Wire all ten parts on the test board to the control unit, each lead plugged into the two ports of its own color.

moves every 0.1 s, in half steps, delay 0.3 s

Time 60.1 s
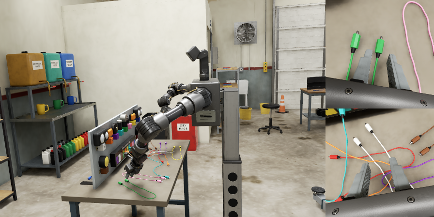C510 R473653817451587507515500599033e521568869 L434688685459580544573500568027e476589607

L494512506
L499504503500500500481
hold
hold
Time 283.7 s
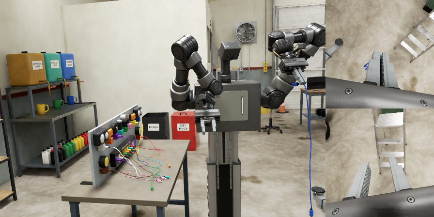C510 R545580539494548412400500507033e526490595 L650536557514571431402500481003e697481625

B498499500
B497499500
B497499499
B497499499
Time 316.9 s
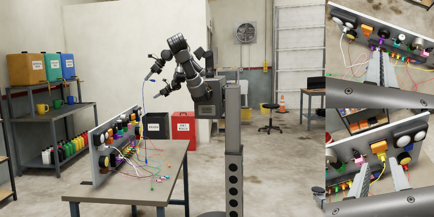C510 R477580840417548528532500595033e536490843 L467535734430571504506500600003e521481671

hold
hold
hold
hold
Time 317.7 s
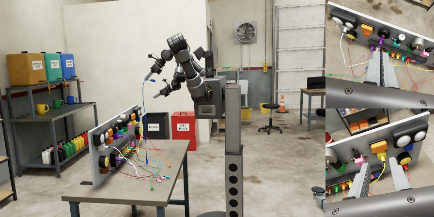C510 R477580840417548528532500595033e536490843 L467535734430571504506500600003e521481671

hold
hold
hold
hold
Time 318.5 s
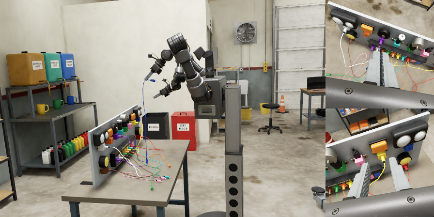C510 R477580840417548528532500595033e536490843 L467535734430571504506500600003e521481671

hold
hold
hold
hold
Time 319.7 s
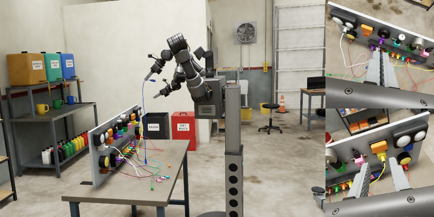C510 R477580840417548528532500595033e536490843 L467535734430571505506500600003e521481671

hold
hold
hold
R511508522495502491500 L501506525500502500500e511486522
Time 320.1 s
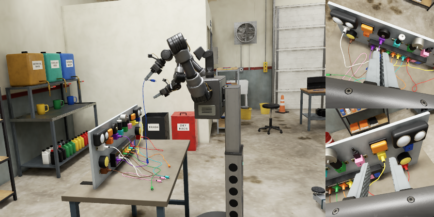C510 R477580840417548528532500595033e536490843 L467535734430571504506500600003e521481671

R526516548490504480500 L502512552500506500500e509478543
R542528585482510468500 L503518583499510498500e496476566
R550538612475516460500e579540706 L504522606499512498500e478482576
R554542626472522457500e592564704 L503526615499514498500e471488587
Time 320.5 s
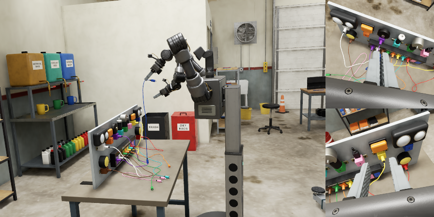C510 R477580840418549528532500595033e536490846 L467536735430571505507500600003e522481672

R554542626472526458500e591580675 L501530611499516498500e470494585
R553538622476528464500e585578637 L502540598501518496500e462504579
R554534617480532471500 L501554582501518496500e449514571
R552532618485534478500 L500574561501520496500
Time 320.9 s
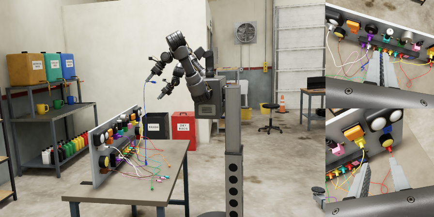C510 R487587860435572526542505590033e551497883 L468540753431572509514500599003e519477687

R551532620490534482500 L500590546501522497500
R550532625495532485500 L502596546501522496500
R549532623498530488500 L501594556499522496500
R544528612501526491500e543534530 L500586567499524496500
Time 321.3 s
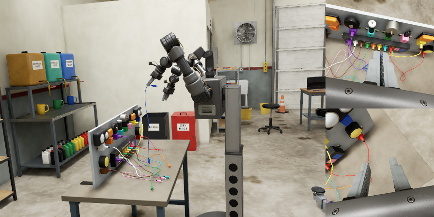C510 R497594884458587525561507579033e567510905 L468551771434573517526500597003e510479701

R539524599504520492500e536526522 L501580575499524496500
R528516577505512496500e530520516 L501576577499524496500
R521512554504508499500 L501576575499524496500e455552564
R511506528 L501576575499526496500e458556559
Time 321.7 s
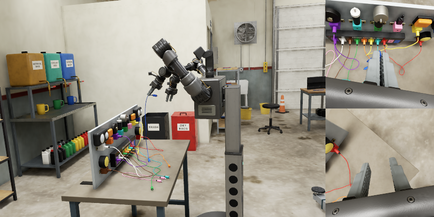C510 R506600905470591529575504566033e578520914 L468567780439575526539500592003e498487712

R506502511 L499576578499526496500
R500498500502500499500 L499576578497526497500
L499576578497526497500
L501576577497528497500
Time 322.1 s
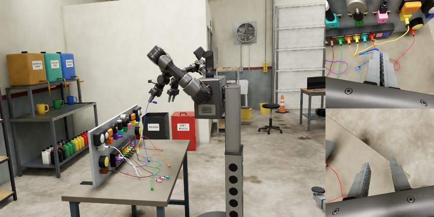C510 R511603920475591533580501560033e583523917 L468583795446577534553500585003e488497725

L501576575499528496500
L501576575499526496500e476570545
L501576575497526497500
L501574577497526499500
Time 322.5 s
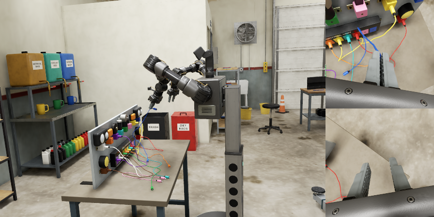C510 R512603920475591534580500559033e583523917 L468600813456579542569500572003e481511735

L501576577497526499500
L504578574497526497500
L509580568497526497500
L521582560497526499500
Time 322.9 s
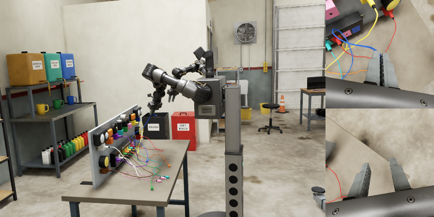C510 R512603920475591534580500559033e583523917 L469613826465581547580500560003e477526745

L533586551496524499500
L546588540496524499500
L554588533497522499500e506590532
L557588528497522499500e502604520
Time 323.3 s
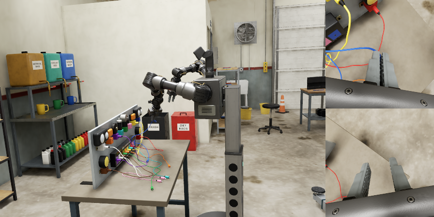C510 R511603920475591534580500559033e583523917 L470629841475583550589500546003e477541755

Re503502501 L556588526497520499500e510602520
L556588526497520499500e520596523
L559586528497518499500e526594521
L558588526497518499500e532600521
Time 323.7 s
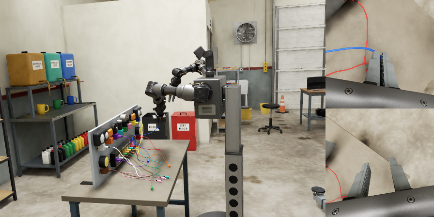C510 R512603920475591534580500559033e582523917 L481649849484584551596500529003e478558762

L558588526498516501500e540600521
L554586525498514501500e546594519
L553586523498512501500e552592519
L543582518498510501500e552578517
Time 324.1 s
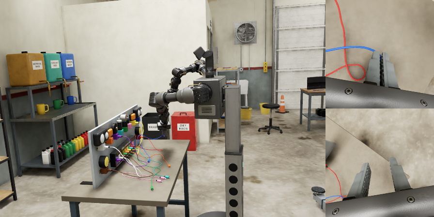C510 R511603920475591534580500559033e583523917 L491665854491586551598500518003e483577766

L531574513500506500500e548566514
L518558509500504500500e540554506
L507546502e531548499
L502524499
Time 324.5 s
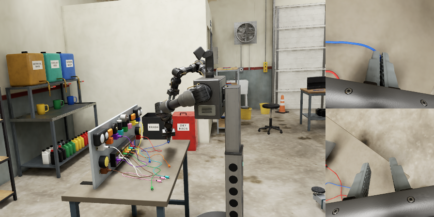C510 R512603920475591534580500559033e583523917 L503684859496587550600500507003e493595770

L499510498500498500530
hold
L502500499500500500500
hold
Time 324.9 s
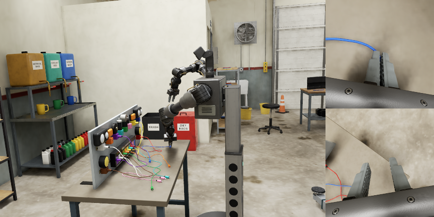C510 R512603920475591534580500559033e583523917 L505694861497587550600500505003e500604771

R500500500
hold
L497498499
L487496493
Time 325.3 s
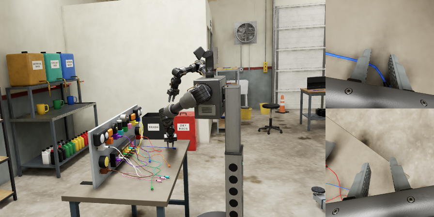C510 R512603920475591534580500559033e583523917 L505694861497587550600500506031e500604771

L477488486
L469462482
L467434483
L472428486
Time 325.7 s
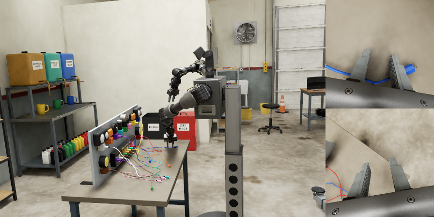C510 R512603920475591534580500559033e583523917 L504694860497587550600500506033e499604770

L479442488
L492468494
hold
L500498500
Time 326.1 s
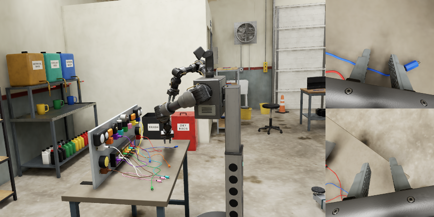C510 R511604920475591534580500559033e583523917 L499685857497587550600500506033e491597766

hold
hold
hold
L502500499
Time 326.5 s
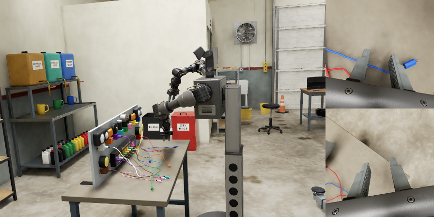C510 R512603920475591534580500559033e583523917 L497679856497587550600500506033e489595765

L502502499
R501498497
L501500497
R499498498
hold
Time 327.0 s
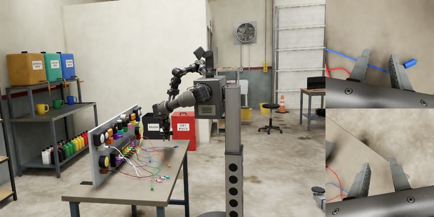C510 R512603920475591534580500559033e583523917 L497679856497587550600500506033e488595765

hold
R505512482495504497500 L491492471499496498500
R511526463492510494500 L483482438497490499500
R517538440487518492500 L473470402495484497500
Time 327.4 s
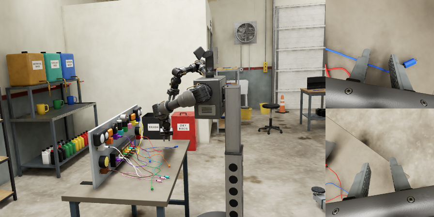C510 R512603920475591534580500559033e583523917 L497679856497587550600500506033e488595765

R517544428486524490500 L470464384494478494500
R522550416484532490500 L465462370491472492500
R524554415484536490500 L465460368492468494500
R524556417485540492500e435504479 L467460368490466495500
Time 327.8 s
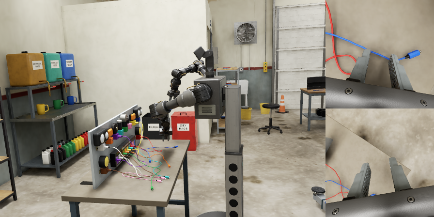C510 R513608914480593531584500554033e579523916 L495676846495587548599499512033e481593756

R519556421486542494500e431508475 L466460366490462495500
R513556422488544495500e429514474 L465462368490460495500
R509560424490546495500 L464462367490458495500e470456417
R502564428494550495500 L464464365492456494500e476452417
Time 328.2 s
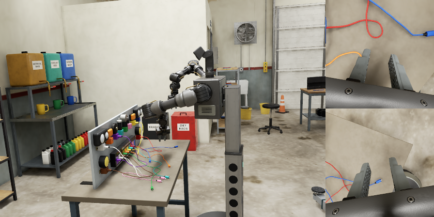C510 R517617900491596525593499536033e566524913 L488669823490590543596497529033e470589736

R497566432497550497500 L462468365492454496500
R490570436501552497500 L461474363493454498500e487444420
R484576436505554496500 L458478360494452500500e491438417
R477578440509554495500 L456484361494452502500e493442412
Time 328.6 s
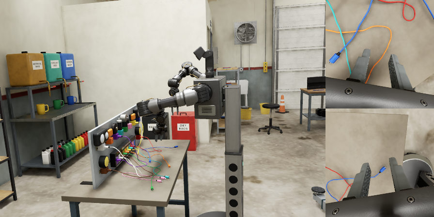C510 R520630883503598519600497502033e551528907 L481661794482593533582496557033e464581719

R476580443511552494500 L454490359494454502500e503450409
R474578445515550493500 L452496362497456503500e510462400
R475578447518548490500 L453496364497456505500
R476578449521544487500 L455498363499458504500
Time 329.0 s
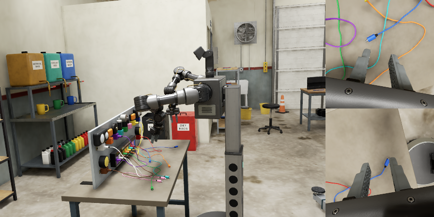C510 R517645870512597519594495466033e532538896 L473656767473593523560498580033e462570702

R477580448524542484500 L455496363499462504500
R481578454526536483500 L453496364500466506500
R488574462524530482500 L455496370500470506500
R499568475520522483500 L460496379502474506500
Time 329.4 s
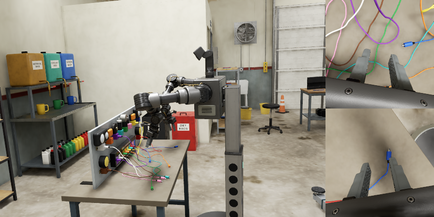C510 R512661860526593524577495437033e517554880 L463655741465593513534500594033e466565680

R507556489517516486500 L467496395502480506500
R513542502514510491500 L472496419501486504500
R513532508509506495500 L481498441499492503500
R509518508 L488500468
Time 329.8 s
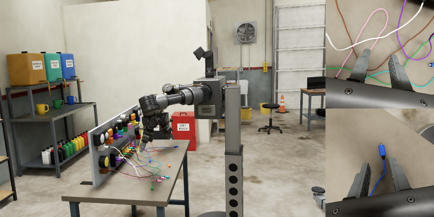C510 R509676852544584531561498421033e508573860 L454654714460592505513500599033e478565655

hold
hold
R500500500
Re496494493
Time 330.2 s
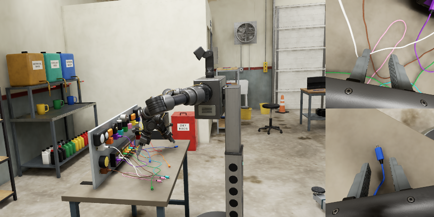C510 R511682852550580535557500418033e508581853 L450654701458591503506500600033e487566643

hold
hold
hold
L500498500
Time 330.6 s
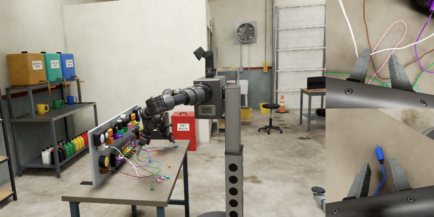C510 R511683852549580534557500418033e507580853 L450654701458591502506500600033e487566643

hold
R501500502 L501498502
L501498502
hold
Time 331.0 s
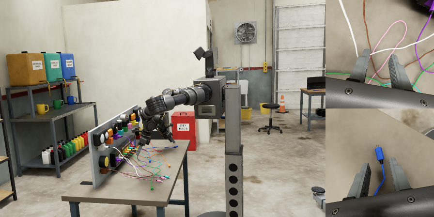C510 R511683852549580535557500418033e507580853 L450654701458591502506500600033e487566643

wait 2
R511520507500496500494
R521540514499492498500
R527552521499492498500
R526548521500494500500
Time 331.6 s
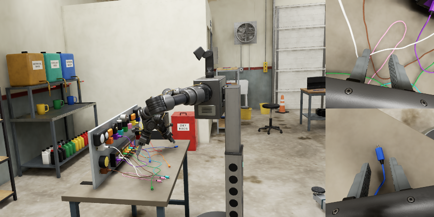C510 R511683853549580535557500418033e507580853 L450654701458591502506500600033e487566644

R522538518
R516526512
R508512506
R503504501500498500481
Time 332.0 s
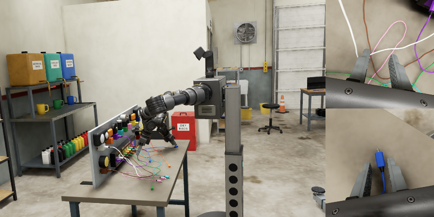C510 R516691856548580537561500421027e509586854 L450654701458591502506500600033e487566644

hold
hold
hold
R500496500
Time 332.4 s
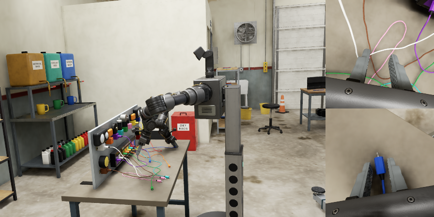C510 R518695857548580537561500421023e510589855 L450654701458591502506500600033e487566644

R498474501497498503500
R498446501492494507500
R497418505477478514500
R498404507462460520500
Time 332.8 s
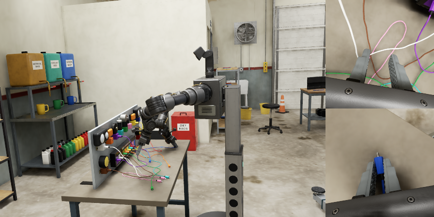C510 R518694857547580537562500422015e510589855 L450654701458591502506500600033e487566644

R499394509455442523500e547380630
R502388512457428522500e564388624
R498392515464420518500e577414616
R491396519471416515500e579424599
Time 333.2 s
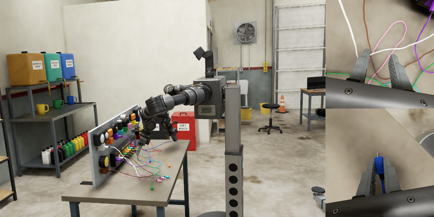C510 R517678858532590530576495435015e512573870 L449654701458591502506500600033e487566644

R476408524478418511500
R461420529486420509500
R445438532494422506500
R432450532499422509500
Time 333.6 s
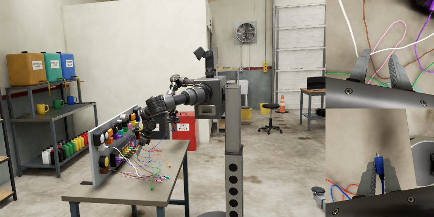C510 R516657862506598517599496486015e526554893 L450654701458591502506500600033e487566644

R422462531504424511500
R417470530506424513500e521480512
R412476532510424518500e519496513
R406476534514426523500e521514519
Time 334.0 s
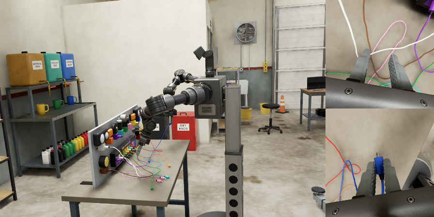C510 R505645868493599512592502539015e536543901 L450654701458591502506500600033e487565644

R398476536520426529500
R392476536523430535500
R381478535528436542500
R372480532529446545500e511528513
